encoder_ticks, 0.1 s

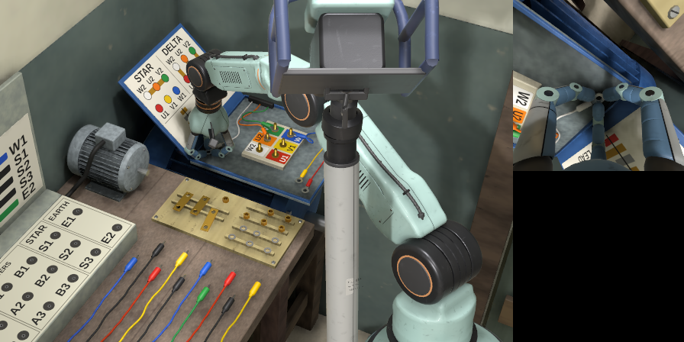R joints -18 48 59 -5 60 -27, 607 203 0, 5 0 -100, 68 73 4, 15, tips 0 -14 133, 13 8 133, -14 8 133. Torso joints 166. Base. Camera -847 685 1344, 68 -28 -67, -37 -93 2
1840,2593,2716,1993,2733,1742,15,0,-14,133,13,8,133,-14,8,133,166,0,0,2048

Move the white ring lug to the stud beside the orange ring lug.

1840,2594,2716,1991,2733,1743,6,0,-10,133,9,5,133,-10,6,133,166,0,0,2048
